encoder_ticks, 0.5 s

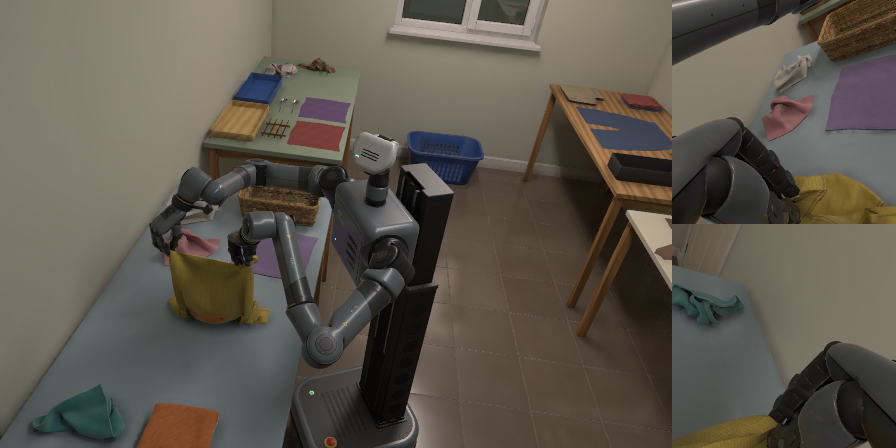R joints 63 56 -43 107 61 -80 42, 640 -130 1074, 0 0 -100, 96 28 0, 0, tips 16 37 124, 24 52 124, 6 50 126, -13 47 121. L joints 55 41 -34 130 79 -86 13, 431 -30 1075, -1 0 -100, -27 96 0, 0, tips 16 -38 124, 24 -53 125, 6 -52 126, -13 -48 120. Torso joints 626. Base. Camera 692 1213 2098, -33 -75 -57, -94 34 9
2762,2687,1554,3265,2742,1135,2521,0,16,37,124,24,52,124,6,50,126,-13,47,121,2679,2517,1665,3531,2946,1066,2193,0,16,-38,124,24,-53,125,6,-52,126,-13,-48,120,626,0,0,2048

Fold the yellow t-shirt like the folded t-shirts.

2779,2569,1451,3159,2645,1207,2556,0,20,68,110,23,35,117,6,38,119,-12,48,120,2543,2592,1685,3521,2932,1126,2049,0,21,-70,109,23,-35,117,6,-40,120,-13,-48,121,624,0,0,2048
